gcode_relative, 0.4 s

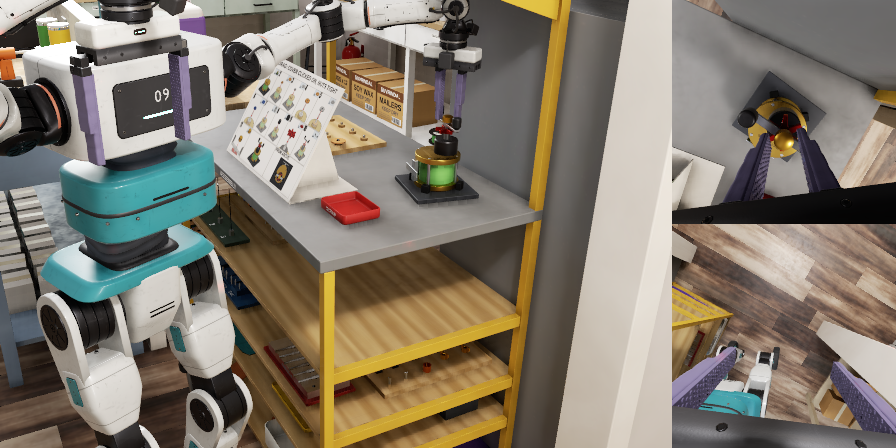R 385 -215 390, 0 0 -100, 0 -100 0, 128. L 264 730 192, 0 0 -100, 98 19 0, 36. Base. Camera 1231 -768 727, -60 68 -43, 75 67 1

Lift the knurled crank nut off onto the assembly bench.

T2 G91 G1 X0.0 Y0.0 Z0.0 A0.0 B0.0 C-0.3 S0.0
